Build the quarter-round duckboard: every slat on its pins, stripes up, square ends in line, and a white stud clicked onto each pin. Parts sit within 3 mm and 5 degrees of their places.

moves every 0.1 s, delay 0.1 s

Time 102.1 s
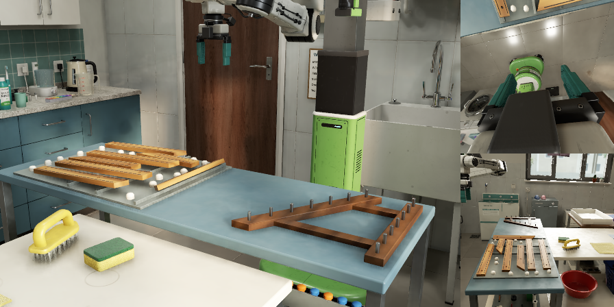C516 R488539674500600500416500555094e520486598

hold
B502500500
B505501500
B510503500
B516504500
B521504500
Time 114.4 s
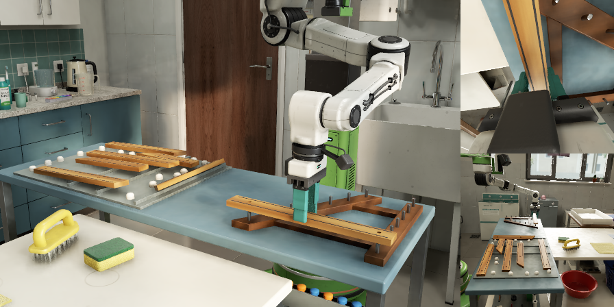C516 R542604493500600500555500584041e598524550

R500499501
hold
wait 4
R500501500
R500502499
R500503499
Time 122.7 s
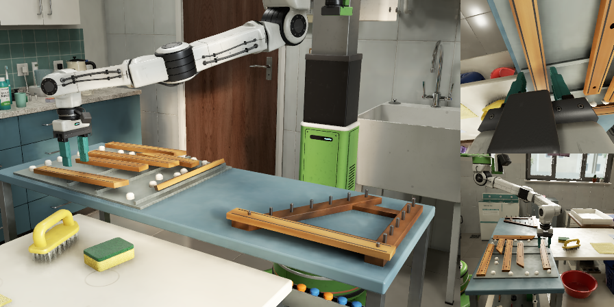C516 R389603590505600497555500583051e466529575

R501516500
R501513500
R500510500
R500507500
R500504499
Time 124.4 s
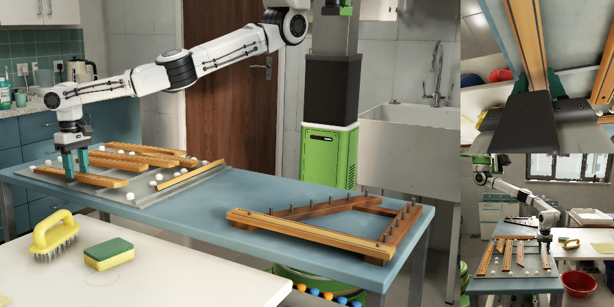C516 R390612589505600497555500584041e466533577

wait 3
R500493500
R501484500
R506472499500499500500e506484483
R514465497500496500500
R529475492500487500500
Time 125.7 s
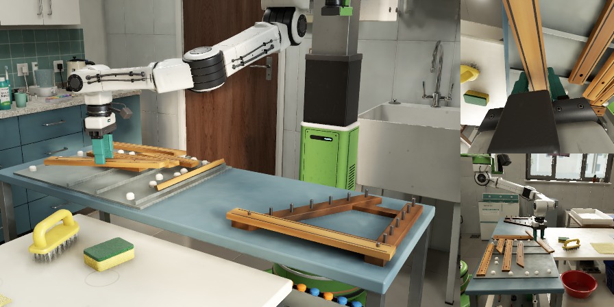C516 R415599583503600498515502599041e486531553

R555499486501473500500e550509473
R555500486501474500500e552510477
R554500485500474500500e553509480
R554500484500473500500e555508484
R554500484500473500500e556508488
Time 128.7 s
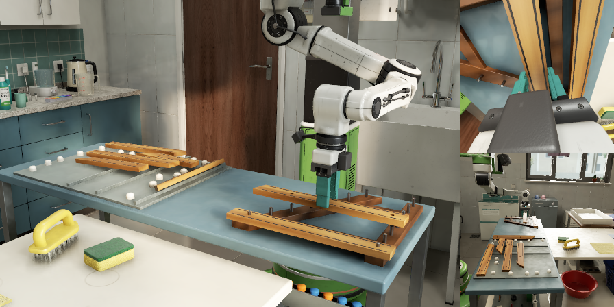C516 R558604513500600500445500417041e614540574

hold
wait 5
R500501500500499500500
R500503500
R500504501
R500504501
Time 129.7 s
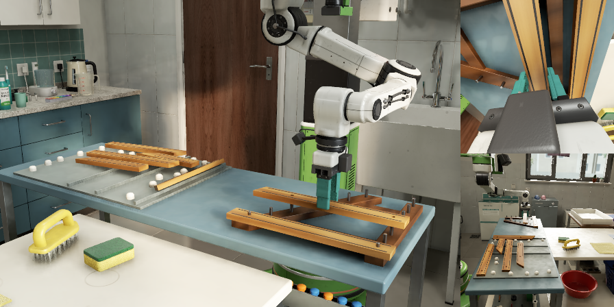C516 R558605512500600500446500416041e613541574

R500503500
R500503500
R500503500
R500504500
hold
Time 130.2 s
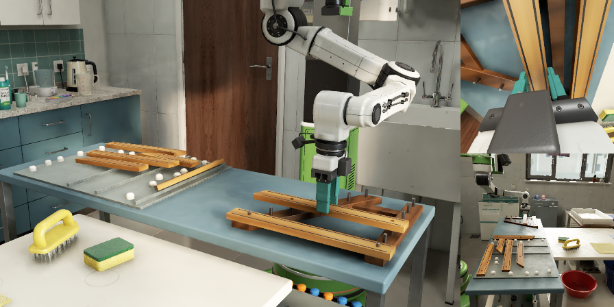C516 R558607512500600500445500416041e613542574

hold
hold
R500501500
R500503500
R500506501
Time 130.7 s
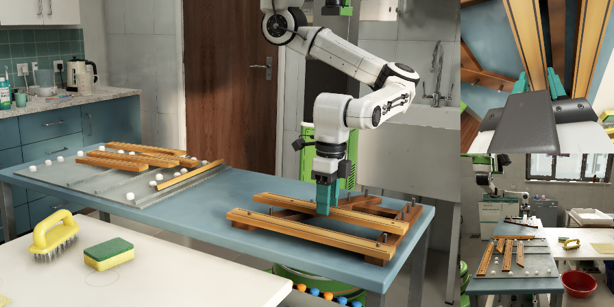C516 R558608512500600500445500416041e613542574

R500507501
R500507500
R500505500
hold
hold
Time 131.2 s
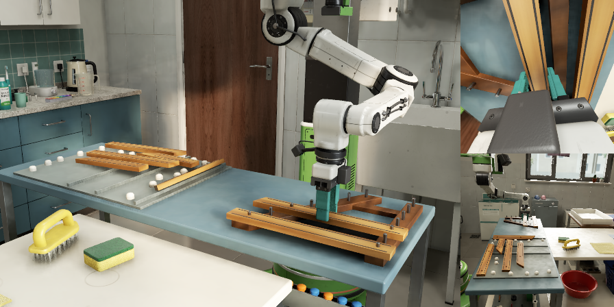C516 R558612512500600500446500416041e612544575

hold
R500500500500500500510
hold
hold
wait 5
R500492500
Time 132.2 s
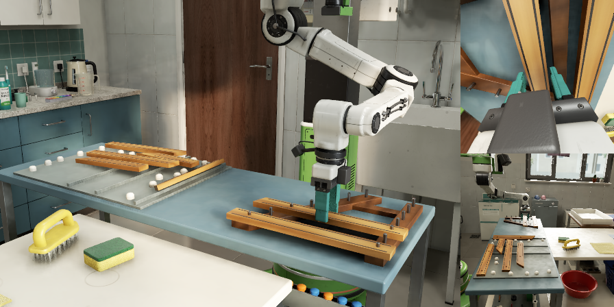C516 R558612512500600500446500416051e612544575

R499484501
R495473505500501500500e505485496
R489468510500504500500
R478476519500514500500
R469491529500523500500
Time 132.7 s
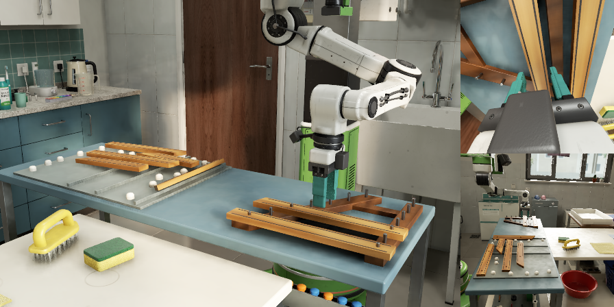C516 R556602514500600500443500418051e614539573

R462499535500527500500e495499492
R460500537501527500500e491500488
R459500537501527500500e488500485
R459500537500527500500e485501482
R460499538500526500500e481501479
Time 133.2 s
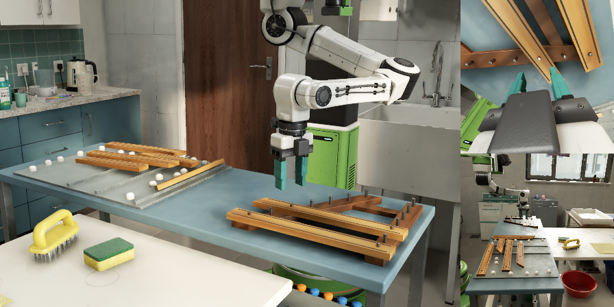C516 R536600532500600500412500452051e610539568

R460499538501526500500
R459499537501527500500
R459500538500527500500
R459500538500527501500e462504473
R459500537500526500500e456504472
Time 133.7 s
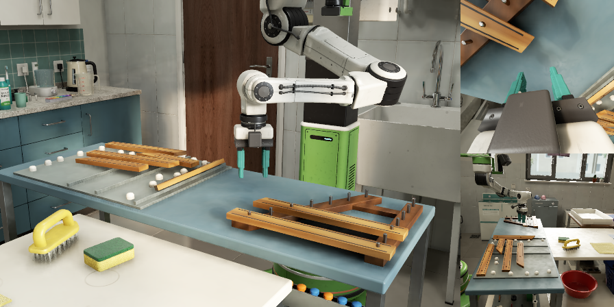C516 R514600552500600500400500499051e597540556

R459500537500526500500e450505473
R459500538501527500500e446506476
R460499538501527500500e442506479
R459499537500526500500e438505483
R459500537500526500500e435505488
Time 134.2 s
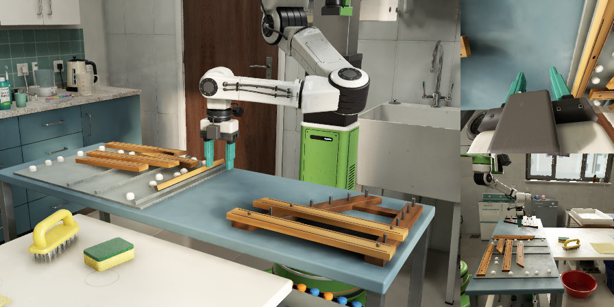C516 R493600571500600500412500547051e569543542

R459500537500527500500e433502492
R460500538501527500500e432501498
R460499538501527499500e432500503
R460500537500526499500e433499508
R459500537500526500500e435497513
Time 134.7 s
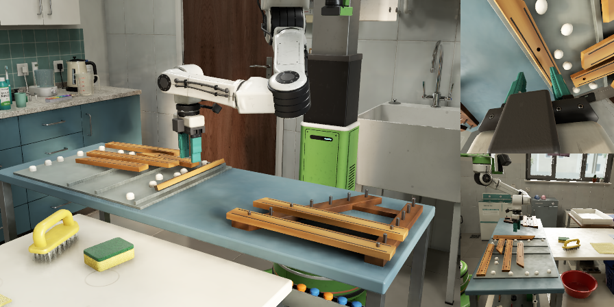C516 R471600591502600500445501583051e533544538

R459500537501527500500e438495517
R459499537501527500500e441493521
R460499537500526500500e444493524
R460499537500526500500e446492528
R460500537500527499500e450491530
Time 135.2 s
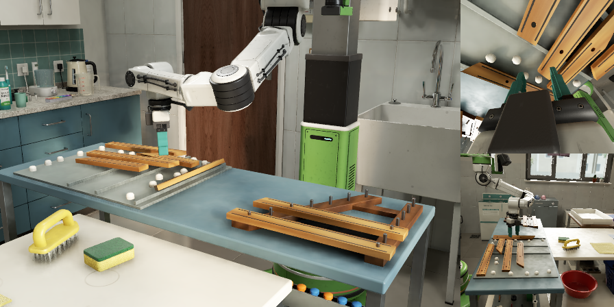C516 R449599611503600499491501600051e500541548

R459500537501527499500e453490534
R459500537501526500500e457490536
R461500536500525500500
R467501531500522500500
R474502523500517500500
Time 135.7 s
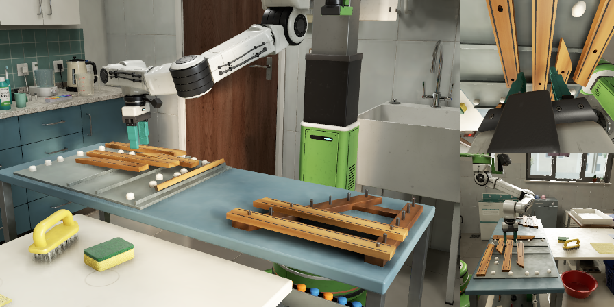C516 R427600630505600498539500592051e475536566

R483505514500510501500
R490506509
R495505504
hold
hold
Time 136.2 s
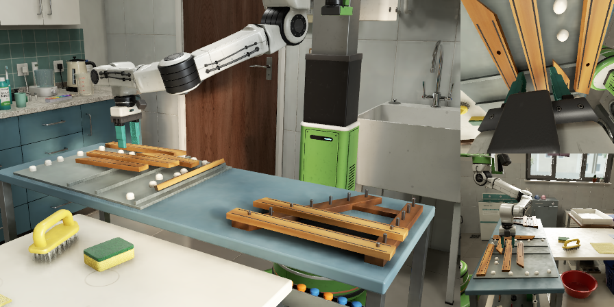C516 R418602638504600497554500584051e468536576

hold
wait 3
R501503500
R501507500
R501512500
R501515500
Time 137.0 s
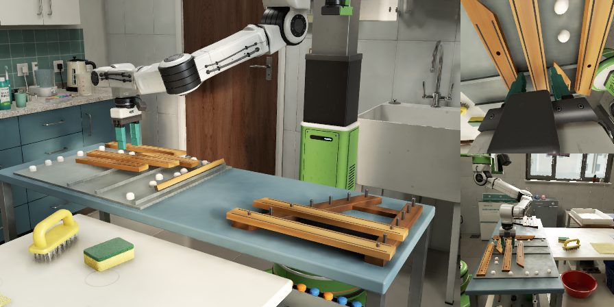C516 R419604638504600497554500584051e468537576

R501516500e501505501
R500513499
R500510499
R500508500
hold
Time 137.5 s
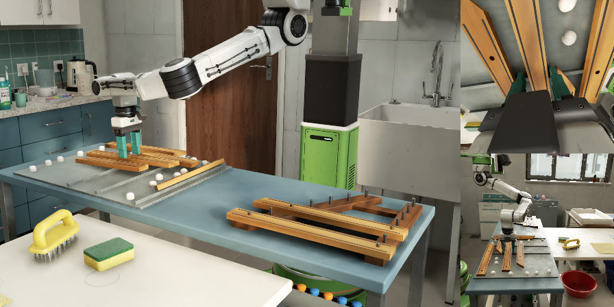C516 R419611637504600497554500584051e469540576

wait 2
R501500500500500500460
R501500500500500500460
R500500500500500500460
hold
R500499500500500500460
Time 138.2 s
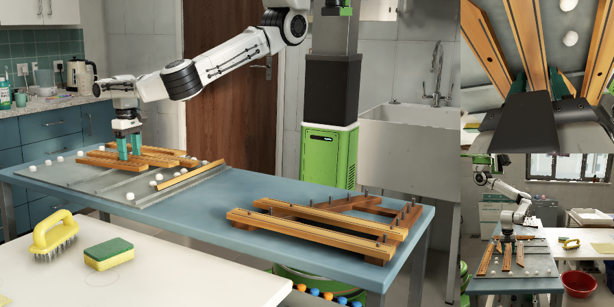C516 R419612637504600497554500584047e469540577

R501499500500500500490
R500499500500500500490
R500500501500500500490
hold
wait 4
R500492500
